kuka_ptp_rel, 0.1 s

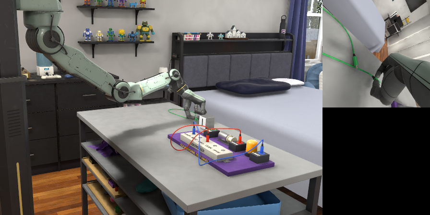R joints 5 48 54 -33 -76 21, 819 -180 20, -18 -29 -94, 84 -54 1, 0, tips 22 41 128, 25 67 130, 8 53 77, -14 50 69. Torso joints 534. Base. Camera -614 -1278 536, 70 67 -24, 69 -72 2

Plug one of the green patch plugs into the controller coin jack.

PTP_REL {A1 0.33, A2 -1.88, A3 3.86, A4 1.28, A5 -0.50, A6 -3.04}
GRIP(0.0)
SET_middle({middle_x 0.0, middle_y 1.0, middle_z -1.1})
